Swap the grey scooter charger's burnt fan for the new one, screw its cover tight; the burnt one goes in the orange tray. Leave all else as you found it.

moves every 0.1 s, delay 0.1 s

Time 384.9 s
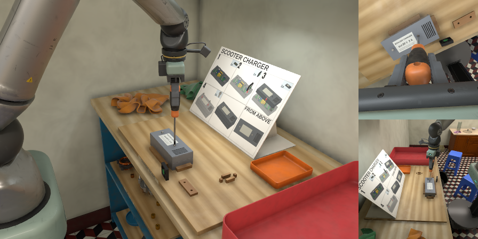C527 R497594462501600500521500402032e460496390

R501504500500448501500
R501504500500468501500
hold
R500504500500498500500
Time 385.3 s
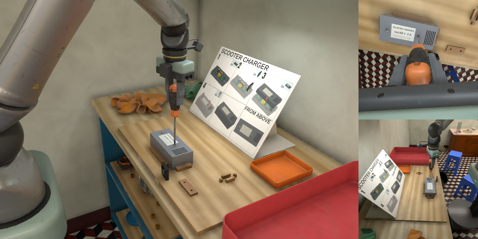C527 R497594462500600500573500431032e466499386

hold
R500503500500501500500
R500499500500505500500
R500495500500513500500
R500495500500530500500
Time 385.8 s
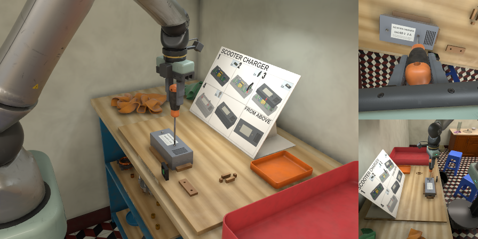C527 R497594462500600500570500429032e465499386

R499498500500546500500
R499499500500552500500
R499499500500553500500
R500500500500553500500
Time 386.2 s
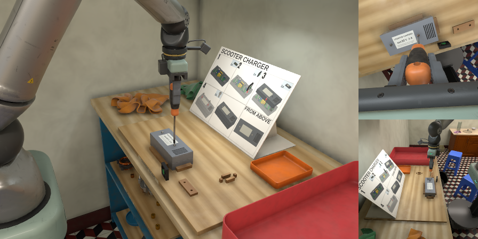C527 R497593462500600500517500401032e460496390

R500500500500553500500
R500500500500553500500
R500499500499553500500
R500500500499553500500
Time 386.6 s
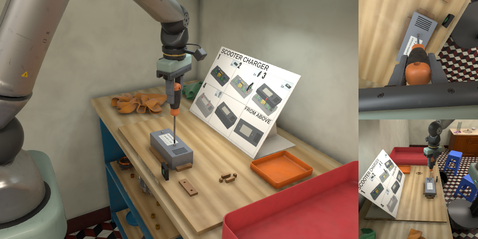C527 R497593462500600500439500421032e454493394

R500500500500553500500
R499500500500554500500
R500500501500554500500
R500500501500553500500
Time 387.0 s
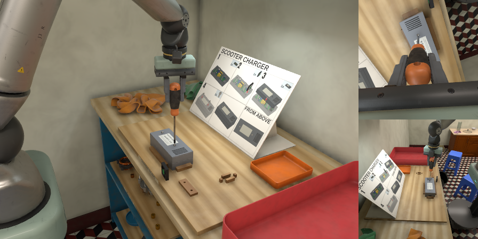C527 R497593462500600500400500491032e450492398

R500500500500553500500
R500500500500553500500
R500500500500553500500
R500500500500553500500e496499504
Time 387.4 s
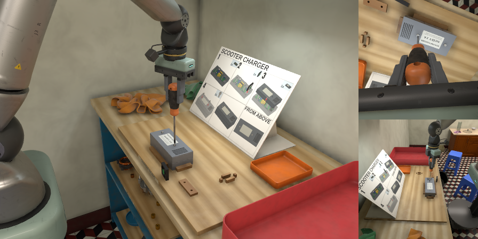C527 R497593463500600500426500567032e446491401

R500500500500553500500
R501500500500553500500
R500500500500554500500
R500500500500554500500
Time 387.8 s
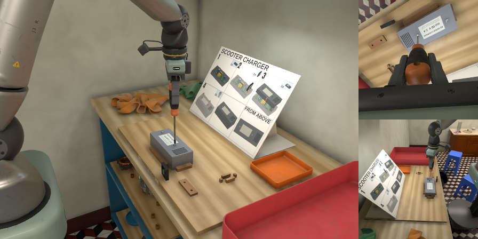C527 R497593463500600500498500600032e444491404

R500500500500553500500
R500499500500553500500
R500499499500553500500
R500500500500553500500
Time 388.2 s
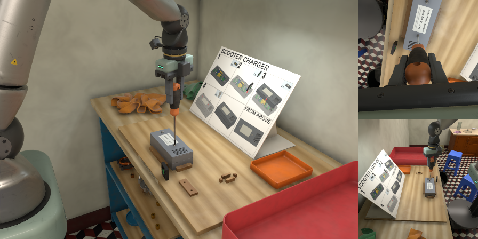C527 R497593463500600500579500561032e441491407

R500500500500553500500
R501500500500554499500
R500500499500554499500
R500500500500553500500
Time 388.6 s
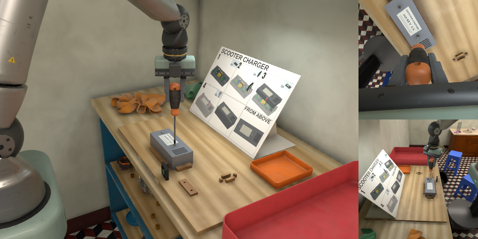C527 R497593462500600500599500483032e438491410

R500500500500549500500
R500500500500531500500
hold
hold
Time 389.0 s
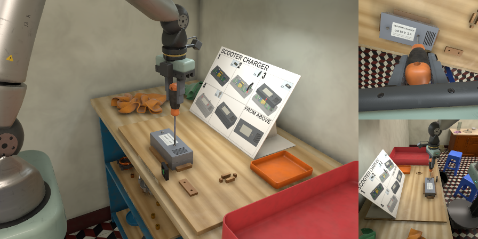C527 R497593462500600500573500432032e436491411

R500500500500500500500
hold
R500503499
R500507499500496500500
R500505500500477500500
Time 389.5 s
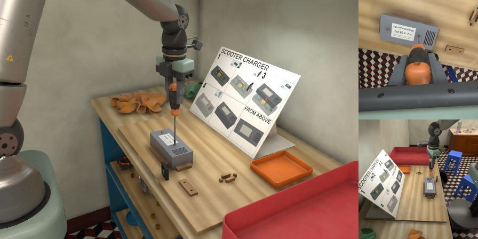C527 R497594462500600500574500433032e437491412

R500503500500456500500
R500503500500447500500
R500503500500445500500
R500503501499445500500
